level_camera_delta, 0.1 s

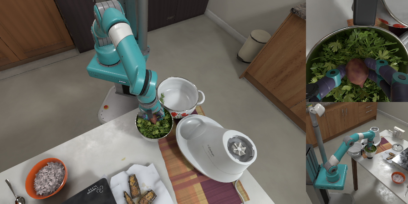R 27 565 273, 17 99 1, 98 -17 9, 24, tips 0 -21 122, 10 16 123, -10 19 123. Camera 705, 4 85 52, 100 -5 0

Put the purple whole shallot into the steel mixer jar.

R499503500500500500485t500512496i500492498m500489497
